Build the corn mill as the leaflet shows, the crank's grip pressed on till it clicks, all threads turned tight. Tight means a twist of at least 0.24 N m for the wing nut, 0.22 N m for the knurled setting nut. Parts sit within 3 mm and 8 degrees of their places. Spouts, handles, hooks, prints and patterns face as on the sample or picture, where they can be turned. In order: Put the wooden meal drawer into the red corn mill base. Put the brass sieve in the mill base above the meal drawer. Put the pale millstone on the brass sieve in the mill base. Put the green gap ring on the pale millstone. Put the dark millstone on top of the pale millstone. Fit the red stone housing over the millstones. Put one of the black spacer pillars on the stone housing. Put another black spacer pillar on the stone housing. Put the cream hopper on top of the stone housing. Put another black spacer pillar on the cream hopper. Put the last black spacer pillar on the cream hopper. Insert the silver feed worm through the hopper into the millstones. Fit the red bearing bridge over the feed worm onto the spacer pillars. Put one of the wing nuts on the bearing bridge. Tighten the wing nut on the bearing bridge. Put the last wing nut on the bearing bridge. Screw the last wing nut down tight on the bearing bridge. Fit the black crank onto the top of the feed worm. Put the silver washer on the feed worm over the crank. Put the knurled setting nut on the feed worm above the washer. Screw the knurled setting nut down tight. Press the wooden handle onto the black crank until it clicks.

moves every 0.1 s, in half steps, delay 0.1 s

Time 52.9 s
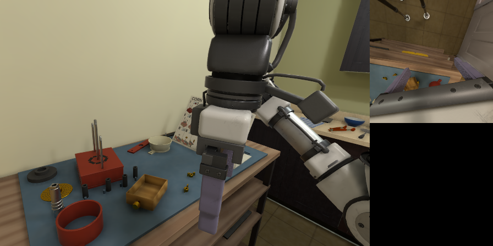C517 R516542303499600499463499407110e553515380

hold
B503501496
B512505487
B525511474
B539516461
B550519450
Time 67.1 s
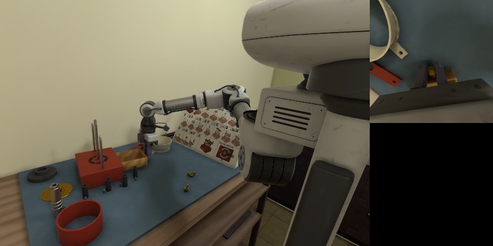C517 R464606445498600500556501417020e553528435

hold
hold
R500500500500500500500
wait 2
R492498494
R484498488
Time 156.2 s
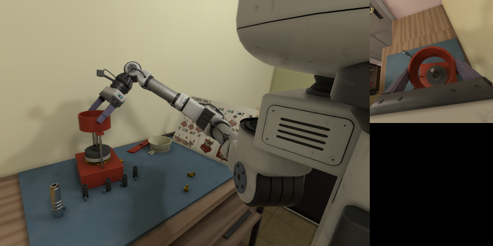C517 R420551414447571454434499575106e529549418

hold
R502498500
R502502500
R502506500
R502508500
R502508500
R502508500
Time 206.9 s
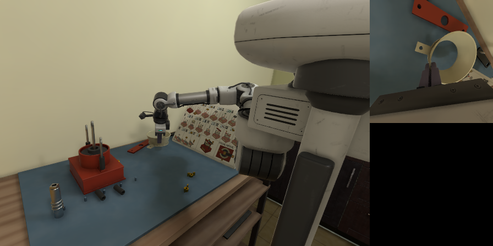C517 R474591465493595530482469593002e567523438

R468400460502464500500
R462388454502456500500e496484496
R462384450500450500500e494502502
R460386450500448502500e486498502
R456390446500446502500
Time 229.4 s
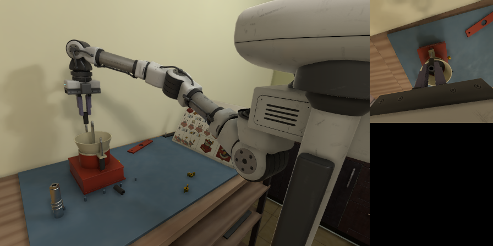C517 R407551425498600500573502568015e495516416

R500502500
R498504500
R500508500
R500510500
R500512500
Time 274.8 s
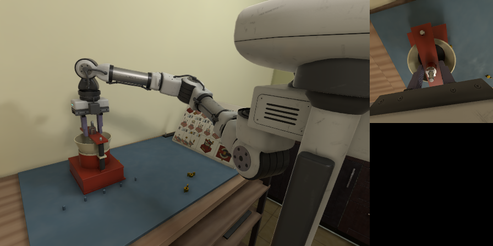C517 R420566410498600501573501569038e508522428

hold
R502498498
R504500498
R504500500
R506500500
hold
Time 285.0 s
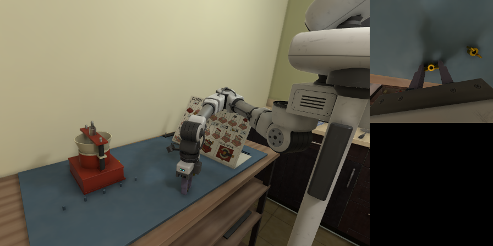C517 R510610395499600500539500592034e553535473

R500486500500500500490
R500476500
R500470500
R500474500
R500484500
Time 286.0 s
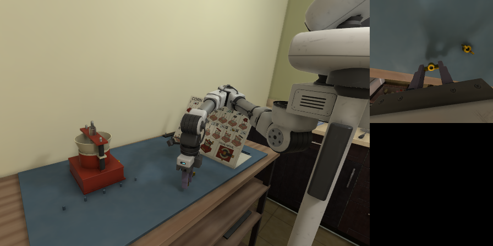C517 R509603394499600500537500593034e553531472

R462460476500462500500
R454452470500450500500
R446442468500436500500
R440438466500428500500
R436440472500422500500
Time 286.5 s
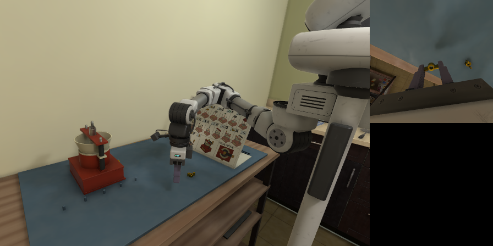C517 R497590387499600500491500600034e542528465

R434444478500418500500e454508472
R434448486498418500500
R432452492498418502500
R432456500500418502500
R432458506502416502500
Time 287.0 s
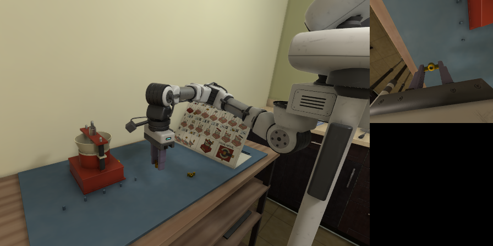C517 R481577383499600499429500570034e532530458

R430462510500416502500
R428464514500418500500
R428466520500418500500e480476472
R428466522500418500500e480472470
R426464524500418502500
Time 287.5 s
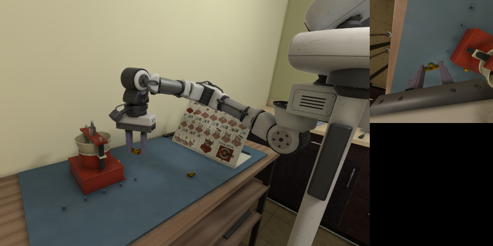C517 R463568387499600499400499506034e526527451

R422464524500418502500
R416464528500418502500
R412466528500422502500
R416470528500434502500
R426480524502448500500
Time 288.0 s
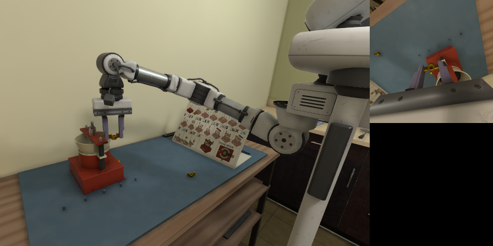C517 R442559394499600498418498443034e517526439

R446496518502468500500
R464512510
R482514508500496502500
R492508504
hold
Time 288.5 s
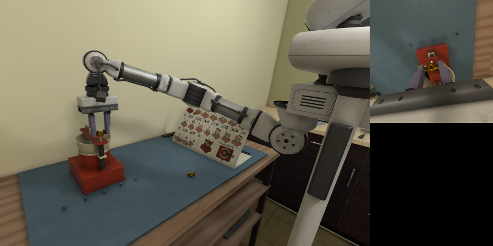C517 R433560397499600499427498431034e513526433

hold
R500500498
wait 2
R500502500
R500504500
R500508500
R500510500
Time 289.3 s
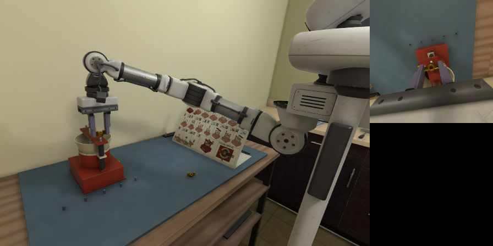C517 R433560396499600499427498431034e513527433

R500512500
R500510500
R500512500
R500510500
R500508500
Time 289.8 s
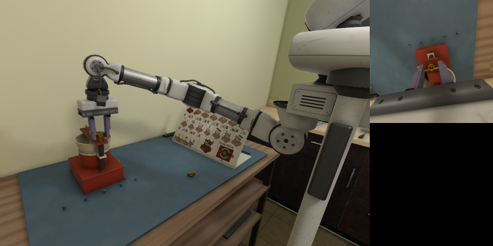C517 R433563396499600499427498431034e513528434

hold
hold
R500500500500530500500
R500500500500564500500
R500500500500592500500
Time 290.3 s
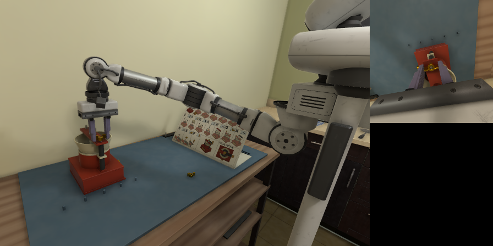C517 R433564396499600499419498441034e513528434

R500500500500600500500
R500502500500596500500
R500502500500582500500
R500502500500552500500
hold
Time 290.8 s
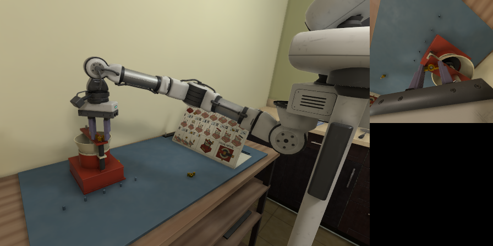C517 R433564396498600499401498514034e514527434

hold
hold
R500502500500500500510
R500502500500500500506
hold
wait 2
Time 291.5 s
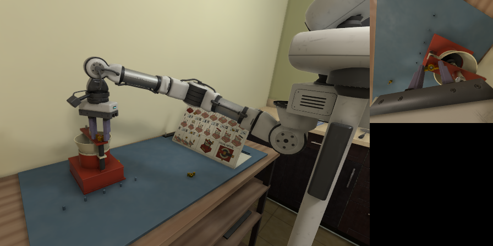C517 R433564396498600499402498519042e514527434

hold
R502494512
R506486530
R516484538502500498500
R528488526
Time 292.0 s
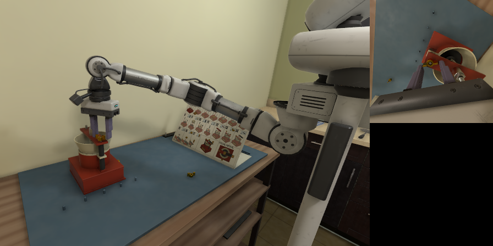C517 R434562401498600500402498519040e515526437

R536492504
R538496486
R534498472500496500500
R524500466500490500500
R510500462500486500500
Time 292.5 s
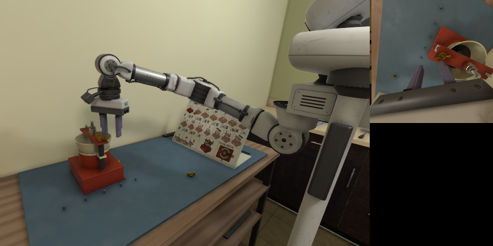C517 R443561398499600500401499515040e519525442

R496500460498482500500
R484500464498480500500
R472502478500482500500
R468502500500482500500
R468502520500482500500
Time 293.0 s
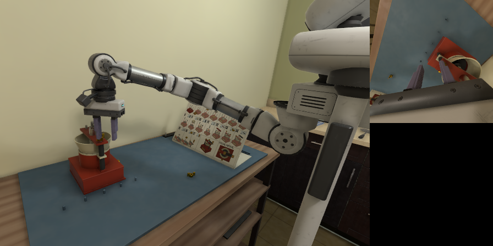C517 R439561392499600500400499500039e515525436

R478502538500482500500
R490502546500482500500
R504500550500484500500
R518500540500484500500
R522500524500486500500
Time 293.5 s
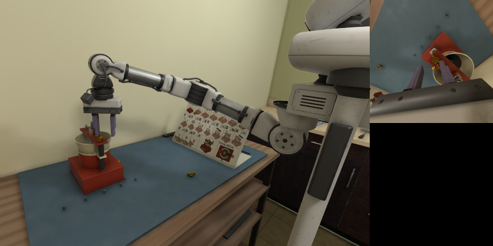C517 R437562401499600499401499485040e517526439

R516500510
hold
hold
R500500500
R502500498500498500500
R512500492500492500500
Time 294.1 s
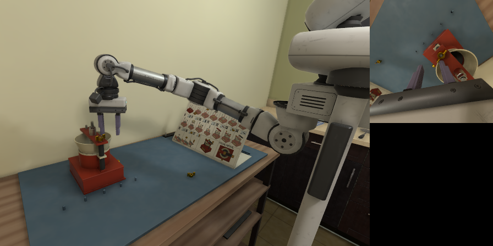C517 R439562403499600500402499482040e518526441

R522500482500486500500
R522500470500484500500
R514500462500482500500
R498500460500482500500
R484500468500482500500
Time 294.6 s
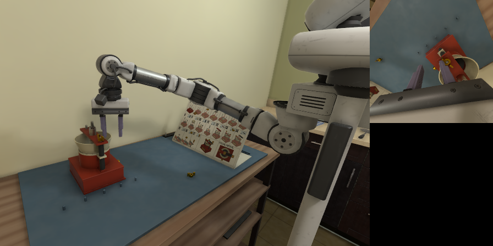C517 R443562397499600500405499470040e518526441

R470500488500482500500
R464500506500482500500
R466500526500482500500
R474502540500482500500
R486502546500482500500
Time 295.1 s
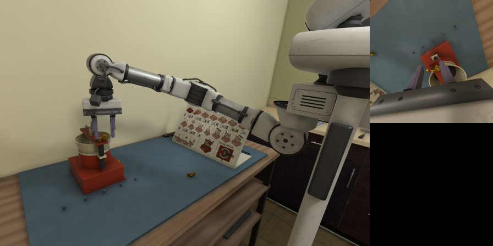C517 R436562397499600500411499455040e515526436

R502502544500482500500
R520500530500482502500
R530498514502484502500
R534498498502484500500e524484526
R532500478500482498500e518482514
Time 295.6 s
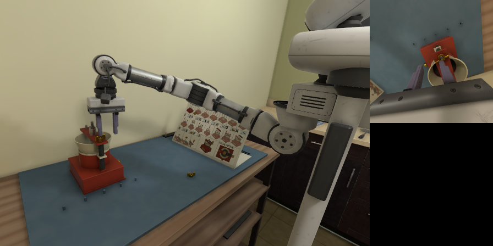C517 R438562404498600500419498442040e519526442

R520500466500482498500
R506500460500482500500
R486500470500482500500
R472500484500482500500
R460500500500482500500
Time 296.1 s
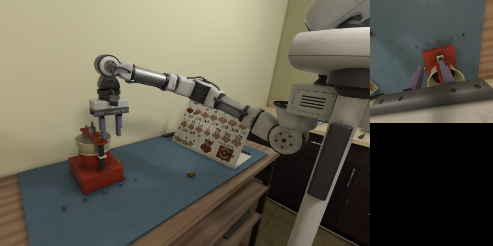C517 R440562397499600500429499430039e517525439

R458500516500482500500
R466502532500482500500
R478502542500482500500
R496502540500484502500
R514500532500484502500
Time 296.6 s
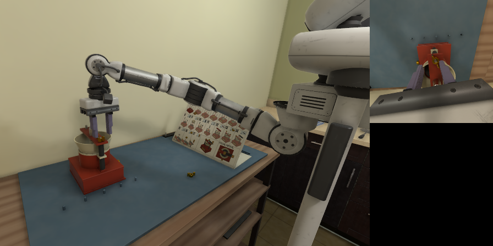C517 R432562403499600500441499419040e515525435

R528500518500484500500
R536498510502482500500
R526492498500480500500
R508484496500478500500
R484488480500466498500
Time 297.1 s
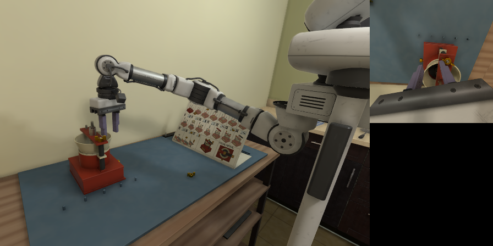C517 R438561406498600500454499411040e519525441

R470498460500450500500
R472512452500442500500
R482520460500440500500
R492524478500442500500
R498520492500446500500
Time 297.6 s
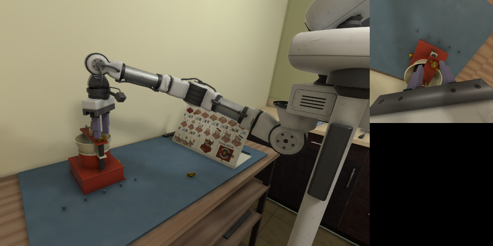C517 R433562397499600499497499400040e513527433

R500510500500464500500
R500502500500484502500
hold
R500500500500500500500
hold
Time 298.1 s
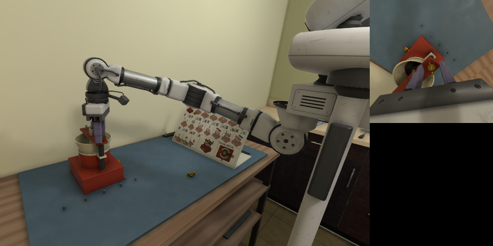C517 R433564396498600499518500402040e513528434

hold
hold
R500500500500500500460
hold
hold
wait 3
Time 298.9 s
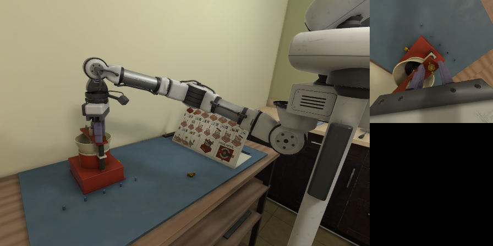C517 R433564396499600499518500402020e513528434

hold
hold
R500500500500520500500
R500500500500554500500
R500500500500588500500
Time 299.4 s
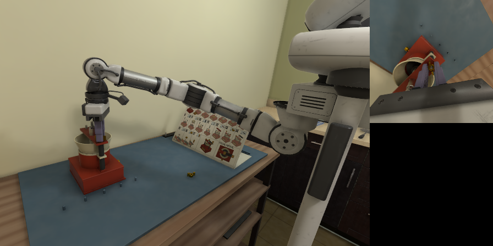C517 R433564396499600499509500400016e513528434

R500500500500608500500
R500500500500618500500
R500500502500622500500
R500500502500622500500
R500500502500622500500
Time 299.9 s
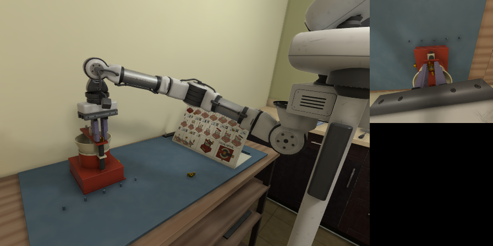C517 R433565396498600499424498435016e514526434

R500500502500620500500
R500500502500620500500
R502500502500622500500
R502500502500622500500
R502500502500622500500
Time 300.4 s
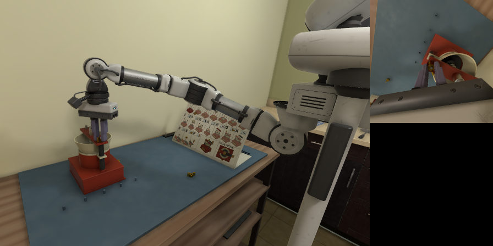C517 R433565396498600500406499534016e514523434

R502500502500622500500
R502500502500622500500
R502500500500620500500
R502500500500620500500
R502500500500622500500
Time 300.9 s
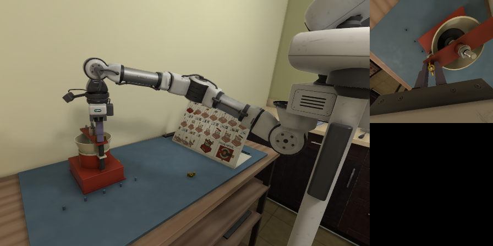C517 R433565396498600500482500598016e515521433

R502500500500622500500
R502500500500622500500
R502500500500620500500
R502500500500620500500
R502500500500622500500
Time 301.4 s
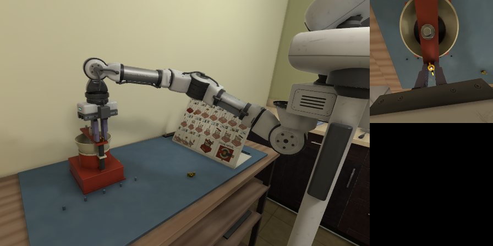C517 R433565396498600500576501565016e516517432

R502500500500624500500
R500500500500608500500
R500500500500576498500
R502500500500554498500
R500500500500500500500
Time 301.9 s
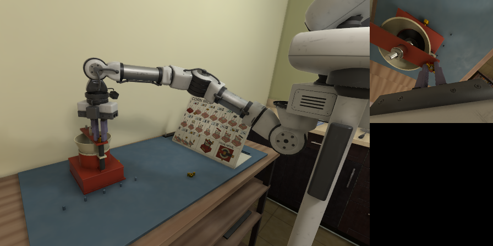C517 R433565396499600500599501487015e517515431

hold
hold
hold
hold
R500500500500500500500
R500500500500522500500
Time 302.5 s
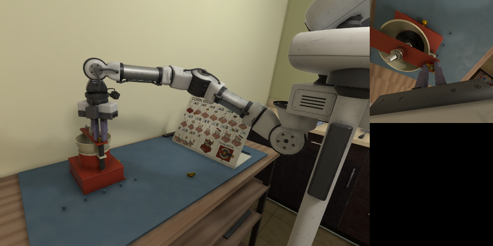C517 R433565396499600500599501489015e517515431

R500500500500544500500
R500500500500552500500
R500500500500546500500
R500500502500530500500
hold
